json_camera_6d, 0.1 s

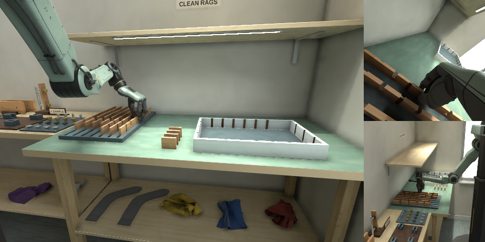R -226 -22 971, 1 96 28, 99 3 -15, 3, tips 19 45 149, 31 67 150, 8 67 150, -13 45 71. Base. Camera 295, -2 -96 -28
{"arm": {"position": [-0.226, -0.022, 0.971], "rotation": [0.155, -0.281, 0.947, 0.988, 0.031, -0.152], "gripper": 0.003, "thumb": [0.019, 0.045, 0.149], "index": [0.031, 0.067, 0.150], "middle": [0.008, 0.067, 0.150], "ring": [-0.013, 0.045, 0.071]}, "base": [0.000, 0.000, 0.000]}

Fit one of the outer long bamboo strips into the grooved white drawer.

{"arm": {"position": [-0.226, -0.025, 0.970], "rotation": [0.154, -0.281, 0.947, 0.988, 0.030, -0.151], "gripper": 0.000, "thumb": [0.021, 0.064, 0.142], "index": [0.030, 0.059, 0.147], "middle": [0.007, 0.059, 0.146], "ring": [-0.013, 0.045, 0.071]}, "base": [0.000, 0.000, 0.000]}
